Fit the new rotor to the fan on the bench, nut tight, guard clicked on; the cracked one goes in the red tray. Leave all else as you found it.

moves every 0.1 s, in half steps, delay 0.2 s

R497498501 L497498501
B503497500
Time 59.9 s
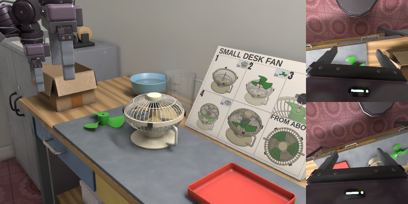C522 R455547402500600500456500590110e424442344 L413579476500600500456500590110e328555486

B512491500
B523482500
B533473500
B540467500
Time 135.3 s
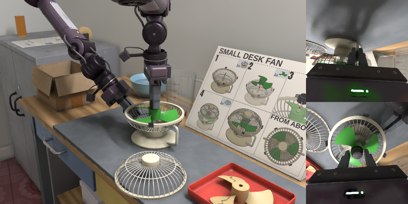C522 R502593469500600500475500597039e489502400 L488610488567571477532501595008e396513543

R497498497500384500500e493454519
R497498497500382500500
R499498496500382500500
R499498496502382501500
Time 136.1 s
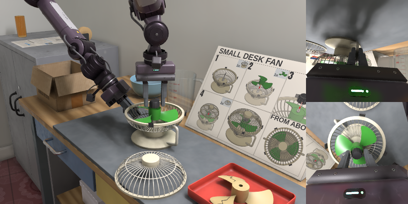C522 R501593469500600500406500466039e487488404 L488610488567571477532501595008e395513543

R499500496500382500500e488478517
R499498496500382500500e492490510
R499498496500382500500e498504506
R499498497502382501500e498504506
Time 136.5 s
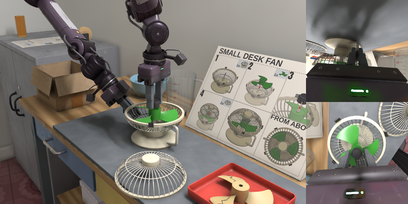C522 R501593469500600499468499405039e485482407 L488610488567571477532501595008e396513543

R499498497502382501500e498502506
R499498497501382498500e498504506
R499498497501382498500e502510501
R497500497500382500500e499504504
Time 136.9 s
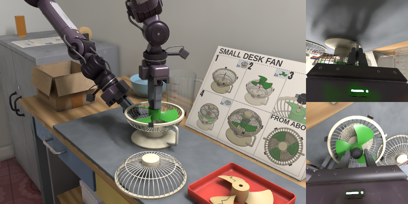C522 R502593469500600500554500416039e485482407 L488610488567571477532501595008e396513543

R499498497500382500500e498502506
R499498497500382500500e499504504
R499498497502382501500e499502504
R499500496500390500460e502510501
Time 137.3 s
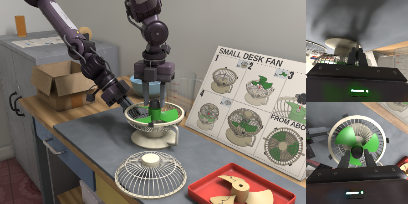C522 R501593469501600500599499490039e485482407 L488610488567571477532501595008e396513543

R499498496500430500500
R499500497500482500500e505520498
R499498497500544500500
R499500496500594500500
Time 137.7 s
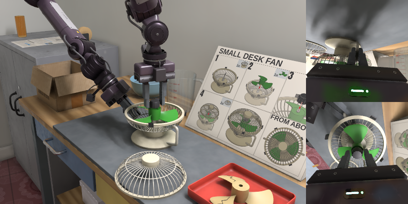C522 R501593469501600500592500540037e486484406 L488610488567571477532501595008e396513543

R499498496500616500500
R499498496500620500500
R499498496500618500500
R499498497500618500500e503528497 Le505502498
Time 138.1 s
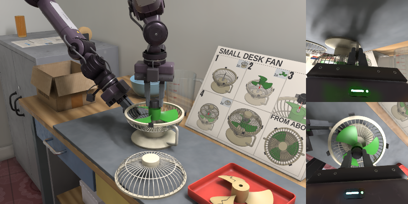C522 R502593469500600500593500463028e488491403 L488610488567571476532501595008e396513543

R499498497500618500500
R499498497500618500500e501520503
R499498496500618500500e499504504
R499498497500618500500e496500505
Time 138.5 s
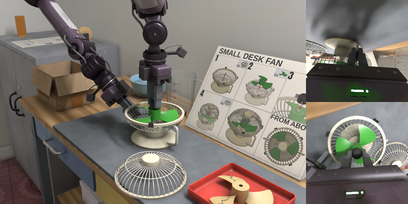C522 R501593469500600500529500404028e489497401 L488610488567571477532501595008e396513543

R499498497500618500500e499508504
R499498496500618500500e501502504
R499498496500618500500e501502504
R499498497500620500500e499506504
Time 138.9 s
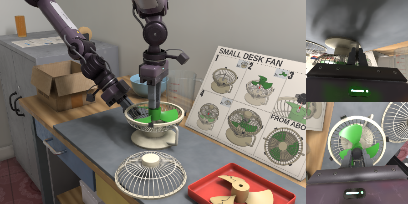C522 R501593469500600500434500424028e489497401 L488610488567571477532501595008e396513543

R499498497500620500500e498500506
R499498497500618500500e498502506
R499498497500618500500e499506504
R499498496500618500500e499500504
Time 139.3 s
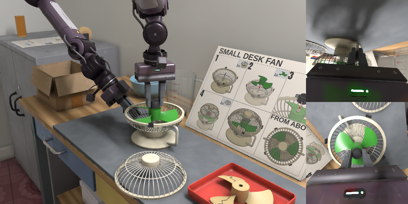C522 R501593469500600500400500505028e489497401 L488610488567571476532501595008e396513543

R499498496500618500500e499500504
R499498497500618500500e500506506
R499498497500618500500
R499498497500610500511e498522499
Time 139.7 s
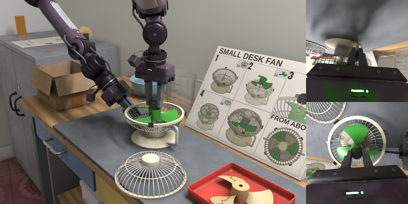C522 R501593469500600500441500581028e489497401 L488610488567571476532501595008e396513543

R499498496500570500500
R499498496500526500500
hold
hold
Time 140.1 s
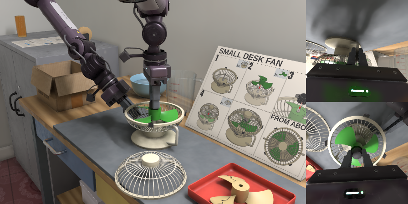C522 R502593469500600500481500598038e489500400 L488610488567571476532501595008e396513543

hold
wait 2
R497498497500450500500
R497498497500400500500
R498498499500382500500e494470517
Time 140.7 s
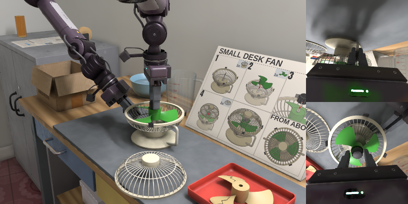C522 R501593469500600500466500594039e489500400 L488610488567571477532501595008e395513543

R498498499500382500500
R499498497500382500500
R499498496502382501500e494470513
R499498496502382501500
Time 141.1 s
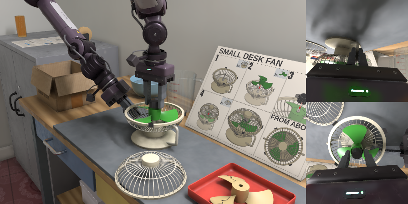C522 R501593469500600500410500543039e488493402 L488610488567571477532501595008e396513543

R499498497500382500500
R497500497501382498500e486472521
R499498497501382498500
R499498496500382500500
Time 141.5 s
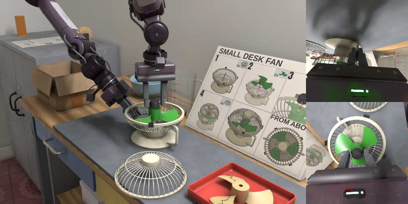C522 R501593469499600500410499456039e486486405 L488610488567571477532501595008e396513543

R499498497500382500500e495496509
R499498497502384501500e503510499
R499498496502382501500e503510499
R499500496500382500500e498504506
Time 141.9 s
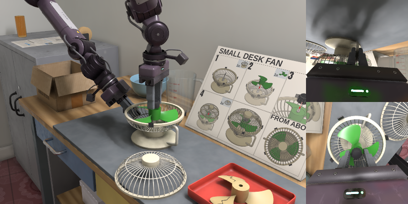C522 R501593469500600500489500401039e485483406 L488610488567571477532501595008e396513543

R499500497500382500500e498504506
R499498497500382500500e499504504
R499498496500382500500e499504502
R499498497502382501500e499504504
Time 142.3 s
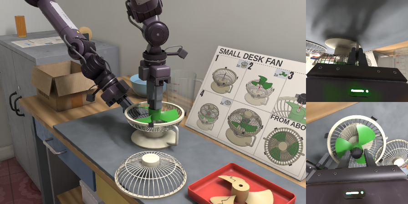C522 R501593469500600499563500422039e485483407 L488610488567571477532501595008e396513543

R499498497502382501500e499502504
R499498497501382498500e498502506
R499498497501390498461
R499500497500430500500e496498505
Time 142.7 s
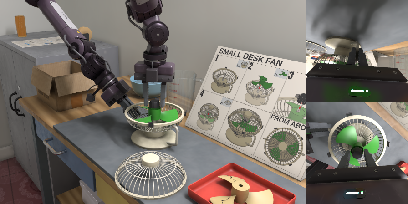C522 R502593469500600500599500512039e485483407 L488610488567571477532501595008e396513543

R499498497500482500500e505520498
R499498496500546500500
R498498495500594500500
R498498495500614500500
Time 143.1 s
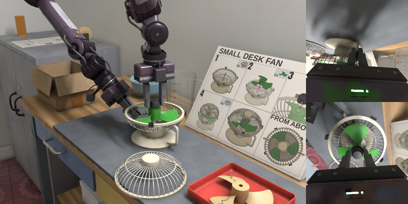C522 R502593469501600500593499536029e486485406 L488610488567571477532501595008e396513543

R497498497502618501500
R499498497500618500500
R499498497500618500500e505528498
R499498496502618501500
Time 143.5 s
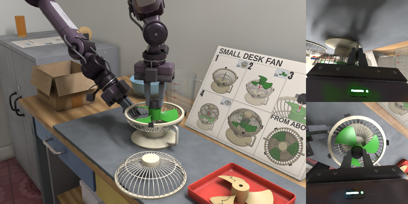C522 R501593469500600499582499443029e488492403 L488610488567571477532501595008e396513543

R499498496500618500500
R499498496500620500500e501516503
R499498496500620500500e500500506
R499498496500618500500e498498506
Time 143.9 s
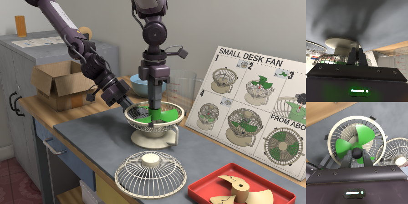C522 R501593469500600500518500402029e489497401 L488610488567571477532501595008e396513543

R499498496500618500500e497502503
R499498496500618500500e499504504
R499498496500618500500e500500506
R499498496500618500500e499504504
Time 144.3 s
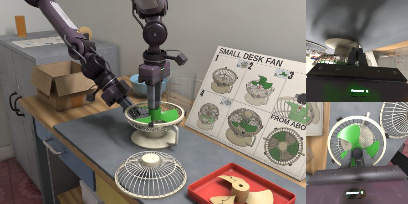C522 R501593469500600500426500433029e489497401 L488610488567571477532501595008e396513543

R499500496500618500500e499506504
R499498496500618500500e498500506
R498498495500618500500e499502504
R498498495500618500500e499504504
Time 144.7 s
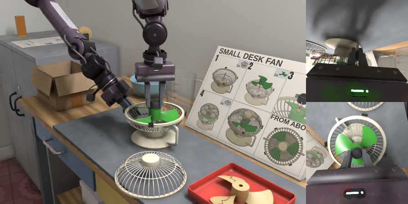C522 R501593470500600500400500505029e489497401 L488610488567571477532501595008e396513543

R499500496499620502500
R498500495499618502500e500522506
R498498495500610500511
R498498495500568500500
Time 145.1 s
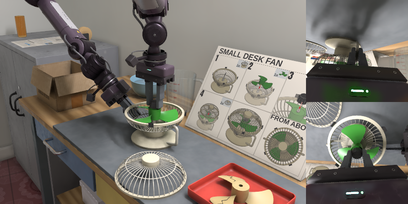C522 R502593470500600500442500581029e489500400 L488610488567571476532501595008e396513543

R498498495500526500500
hold
hold
hold
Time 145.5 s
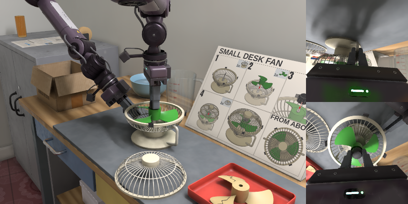C522 R502593469500600500481500598039e489502399 L488610488567571476532501595008e396513543

hold
hold
hold
R499500497500450500500
R499500497500400500500
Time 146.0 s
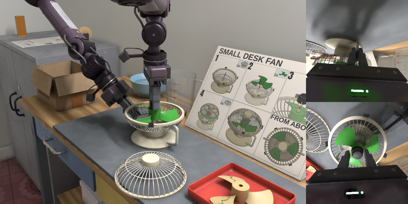C522 R501593469500600500480500598040e489502399 L488610488567571477532501595008e396513543

R498498499500382500500e495472515
R499496497500382500500
R499496497500382500500
R499498496500382500500e492470516
